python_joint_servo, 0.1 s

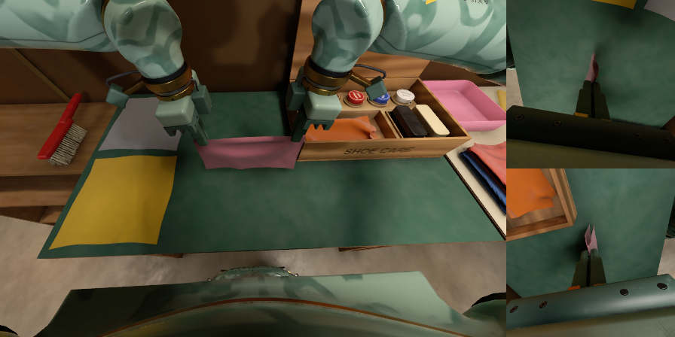R joints 111 38 -85 118 -116 109 -44, 454 -111 908, -2 10 -99, -100 0 2, 2. L joints 126 34 -102 117 -101 92 -38, 454 97 907, -2 -10 -99, 100 0 -1, 2. Torso joints 183. Base. Head -3 60. Camera 206 -3 1197, 50 -2 -87, -5 -100 0
right.servo_j([1.940, 0.664, -1.485, 2.060, -2.018, 1.897, -0.767])
right.gripper.move(0.002)
left.servo_j([2.197, 0.602, -1.781, 2.044, -1.765, 1.600, -0.661])
left.gripper.move(0.002)
torso.move(0.183)
base.move(0.000, 0.000, 0.000)
head.move(-0.046, 1.049)

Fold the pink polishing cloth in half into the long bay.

right.servo_j([1.951, 0.797, -1.491, 2.147, -2.006, 1.907, -0.819])
right.gripper.move(0.000)
left.servo_j([2.175, 0.486, -1.746, 2.030, -1.770, 1.587, -0.548])
left.gripper.move(0.000)
head.move(-0.046, 1.047)
